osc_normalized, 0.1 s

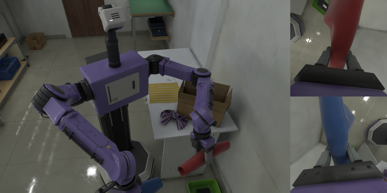R 625 -240 358, 21 2 -98, -97 -8 -21, 50. L 631 111 338, 31 -1 -95, 95 -3 31, 50. Base. Camera 858 -333 1102, -62 40 -68, 55 84 -1

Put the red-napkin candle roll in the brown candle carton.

[0.000, 0.000, 0.000, 0.000, 0.000, 0.000, 0.16, 0.000, 0.000, 0.000, 0.000, 0.000, 0.000, 0.16, 0.000, 0.000, 0.017]
